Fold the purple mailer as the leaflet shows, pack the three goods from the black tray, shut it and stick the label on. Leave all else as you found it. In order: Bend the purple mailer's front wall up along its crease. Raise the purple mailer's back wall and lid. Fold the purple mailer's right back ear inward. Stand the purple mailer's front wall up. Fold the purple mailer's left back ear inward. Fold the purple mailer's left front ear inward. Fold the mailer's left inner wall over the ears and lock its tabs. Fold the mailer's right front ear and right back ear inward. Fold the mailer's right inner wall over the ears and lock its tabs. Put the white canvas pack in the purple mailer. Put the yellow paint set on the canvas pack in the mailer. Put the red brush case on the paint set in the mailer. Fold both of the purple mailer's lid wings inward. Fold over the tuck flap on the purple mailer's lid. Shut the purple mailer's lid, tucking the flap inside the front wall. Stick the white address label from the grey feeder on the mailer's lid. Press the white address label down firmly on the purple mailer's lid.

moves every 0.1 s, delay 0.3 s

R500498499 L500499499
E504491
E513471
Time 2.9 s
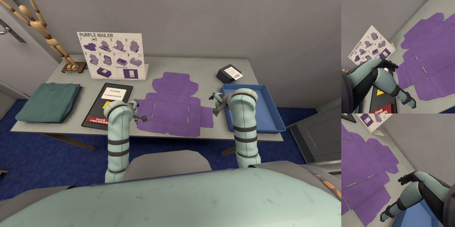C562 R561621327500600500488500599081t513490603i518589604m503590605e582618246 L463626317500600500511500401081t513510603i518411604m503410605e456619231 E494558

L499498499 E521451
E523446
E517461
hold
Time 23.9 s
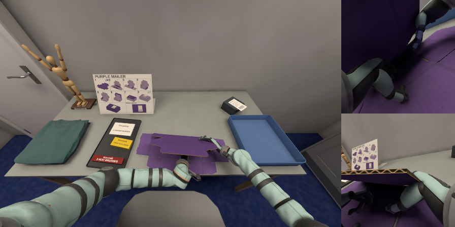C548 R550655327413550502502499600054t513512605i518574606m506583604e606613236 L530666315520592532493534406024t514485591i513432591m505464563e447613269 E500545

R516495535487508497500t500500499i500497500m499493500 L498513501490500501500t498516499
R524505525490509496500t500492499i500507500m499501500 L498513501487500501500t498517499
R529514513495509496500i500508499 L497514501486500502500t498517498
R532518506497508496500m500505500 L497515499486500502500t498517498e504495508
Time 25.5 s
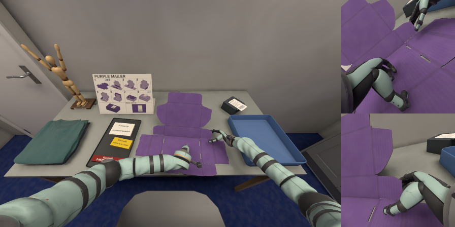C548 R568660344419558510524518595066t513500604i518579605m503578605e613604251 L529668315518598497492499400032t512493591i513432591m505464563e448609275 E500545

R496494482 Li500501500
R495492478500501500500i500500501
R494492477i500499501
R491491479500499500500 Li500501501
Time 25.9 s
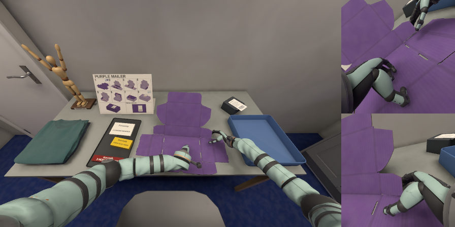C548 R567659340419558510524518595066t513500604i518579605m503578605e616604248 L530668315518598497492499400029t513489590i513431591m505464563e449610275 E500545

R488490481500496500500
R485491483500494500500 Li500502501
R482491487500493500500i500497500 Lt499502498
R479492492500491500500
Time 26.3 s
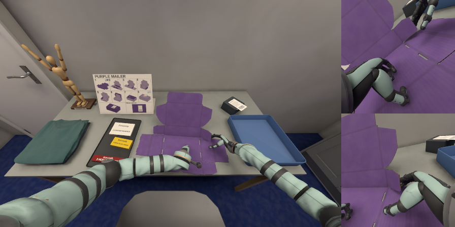C548 R563655330419558508522517596066t513500604i518580605m503578605e620601241 L530668315518598498492499400027t514488590i513432591m505464563e448609275 E500545

R476493497500489500500i500497500
R475496503500489500500 Lt499503499i500500502
R477498508500491500500
R485498507500495500500 Lt499504499
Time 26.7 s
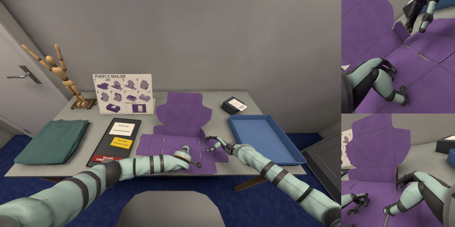C548 R555653327419558498510517598065t513500604i518578605m503578605e620600243 L530668315518598498492499400026t514487590i513433591m505464563e448609275 E500545

Li499499502
Lt498503499
R499499499 Li499498501
Ri500501500 Li499497501
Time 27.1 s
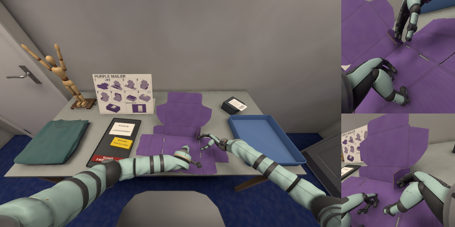C548 R549652329419558491502517598065t513500604i518577605m503578605e618601248 L530668315518598498492499400027t514489590i513434591m505464563e449609275 E500545

R500499494t500506500i500494500m500494500
R502499484501501499500t500511500i500489500m500489500 Lt499503499i499497501
R502499478502502498500t500512500i500488500m500488500
R501499476503502497500t500511500i500489500m500488500 Li499496501
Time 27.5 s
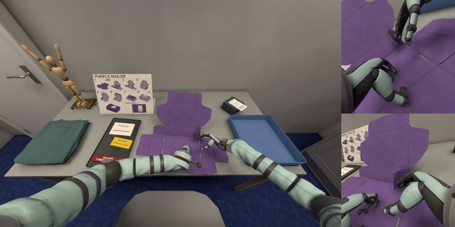C548 R549652328419558491502517598063t513501604i518576605m503577605e618601247 L530668315518598498492499400027t513489590i513434591m505464563e449609275 E500545

R497497476503502496500t500509500i500495500m500495500 L499499499
R491494477503502494500t500503500i500496500m500495500 L498489499
R485494489503502490500t500506500i500492500m500492500 L497483497504500500500i499497501
R479497507504501488500t500510500i500489500m500489500 L494483492511500500500t501500500i500501500e491503495
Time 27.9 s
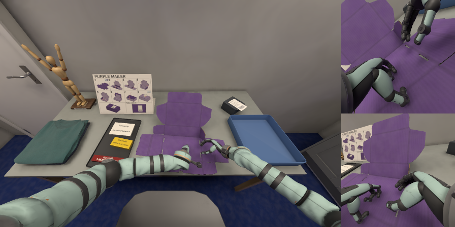C548 R550652318422562496506513599036t513515605i518563605m503563605e620602236 L530668315518598498492499400029t512489590i513433592m505464563e448609275 E500545

R475499518504500487500t500510500i500494500m500495500 L492486489516500500500t501499500i500502499e489506491
R475501522504499486500t500504500i500496500m500495500 L491488488517500501500e490508488
R476503522504499487500t500502500m500499500 L488489484514500502500e489509486
R479506520503500488500t500505498i500494498m500497499 L483490477508500504500i500501500e486509484
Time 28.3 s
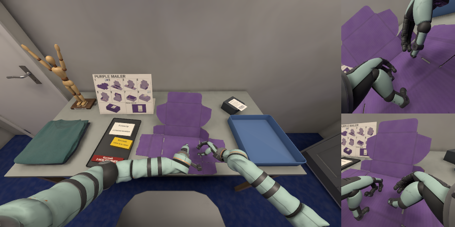C548 R541652320435576502509505599017t513525605i518553606m503554605e609611233 L527661312517597515492517402030t513490591i513431592m505464563e445611272 E500545

R483509518502500491500t500502500i500499500m500499500 L477491470502499506500e484510480
R487511517500500493500t500505499i500496499m500498500 L473492467499498508500e483511476
R489513515500500495500t501510497i500494498m500496499 L476498469497498508500e487509477
R491514514500500495500t500499500i500501500m500499500 L481508476497498506500e491506482
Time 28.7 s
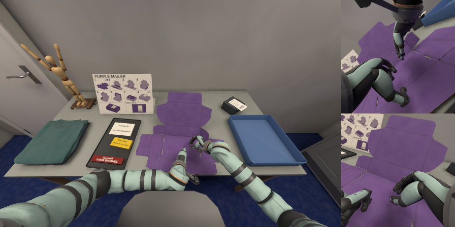C548 R533656329448585504509500600011t513527604i518550605m503552605e597617242 L519656302510596524491525404029t513489591i513432592m505464563e438615264 E500545

R493513511i500504501m500501500 L488516484498499504500e495504489
R497512505500500499500t499494502 L495521491498500502500e499502496
R500510501 L499517496e501501499
R501510499 L500508498e501500500
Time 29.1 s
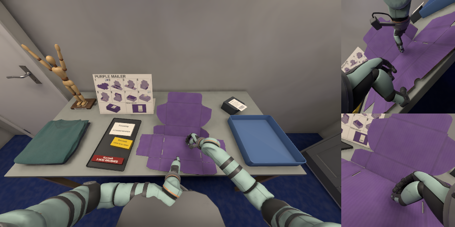C548 R529662335453588504508500600008t513530603i518549605m503550605e590618249 L512660293503598521491521403029t513489591i513433592m505464563e434618257 E500545

R501511497m500503502
hold
Rm499503504
Rm499503504
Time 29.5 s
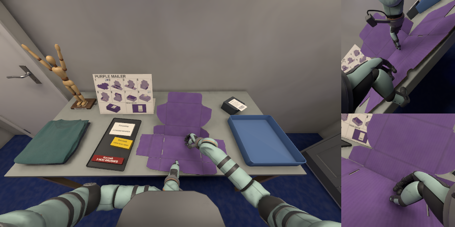C548 R529665337453588505508499600010t513527604i518551605m504549602e590618250 L512665292502598520491520403029t513489591i513433592m505464563e434618257 E500545

Rm499504505
Rm498505505
Rm498506506
hold
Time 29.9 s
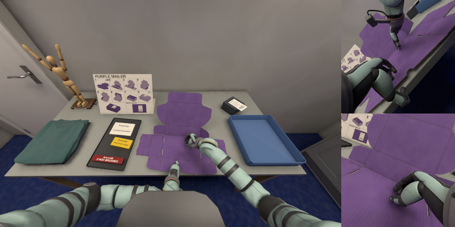C548 R529664337453588505508498600011t513527605i518551605m504549602e590618250 L512665292502598520491520402029t513489591i513433592m505464563e434618257 E500545

Rm498507507 L501499501
Rm498509507
Rm498510507
Rm498511507
Rm498511507
Rm498512507 L501501505499499500500
Rm498513507 L502504509498499501500
Rm498513507 L502505510498499501500
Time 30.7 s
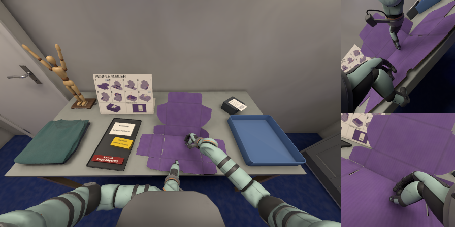C548 R529664337453588506508498600011t513527605i518551605m504549604e590619250 L512665293502598520491520403029t513489591i513433592m505464563e435618258 E500545

Rm498514507 L503505509498499500500
L502503509499499500500
Rm498515507 L501501509
L501501509
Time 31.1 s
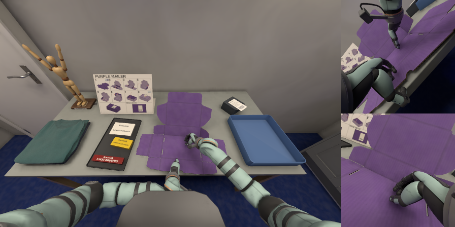C548 R529664337453588506508498600011t513527605i518551605m504549604e590619250 L513667297501598517493518402029t513489591i513433592m505464563e437618259 E500545

Rm497515507 L501500508
Rm497516507 L500495507t500499500
L500490506e498497505
Rm497516507 L501486506502500498500
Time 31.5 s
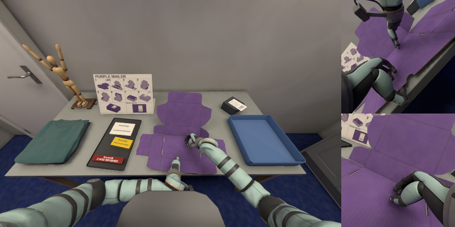C548 R530664337453588506508498600011t513527605i518551605m504550605e590619251 L513667300501598517493517402029t513490591i513433592m505464563e437618261 E500545

Rm497517507 L501485506503501496500
L500485507505501496500
Rm497518507 L501486509506501496500
L501486511507501496500t500498499
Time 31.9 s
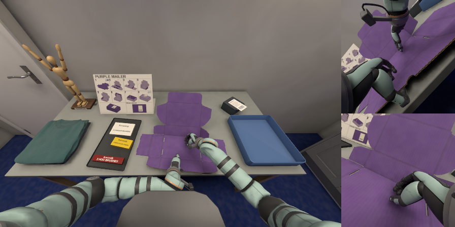C548 R529664337453588506508498600011t513527605i518551605m503550605e590619250 L513663301504598520493520402029t513490591i513433592m505464563e436617263 E500545

Rm497519507 L501487513507501496500
L501488514506501495500t499497498
L501489515506501495500e495493512
Rm497520506 L501491517505501496500
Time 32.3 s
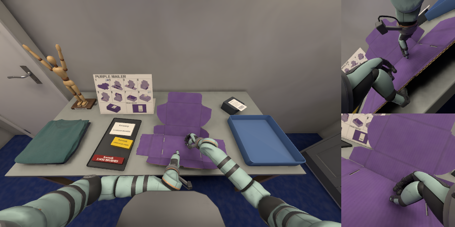C548 R530664337453588506508498600011t513527605i518551605m503550605e590619251 L514657305510595530493531405029t513490591i513433592m505464563e433615265 E500545

L502493518504501497500
L501495519503501497500t500499499
L501497520501502497500
Rm497520507 L501499520501502497500
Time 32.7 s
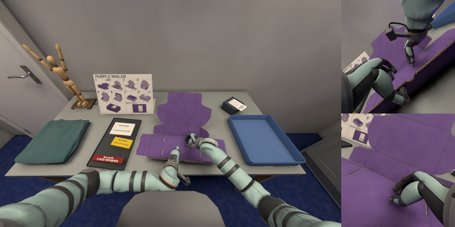C548 R530664337453588506508498600012t513527605i518551605m503551605e590619251 L515653311517591538494539408027t513488590i513433592m505464563e432613269 E500545

L502500519502502496500
L502502519502501496500t499500500e499492511
L501503519502501497500
Rm498521506 L501505518501502497500
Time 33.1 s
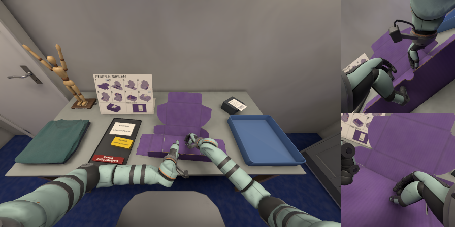C548 R530664337453588506508498600012t513527605i518551605m503551605e590619250 L515652319522589540493542409027t513488590i513433592m505464563e430610273 E500545

L501508517500502497500t500500499
L501509515
L501509514499500499500
Rm497521507 L501510512
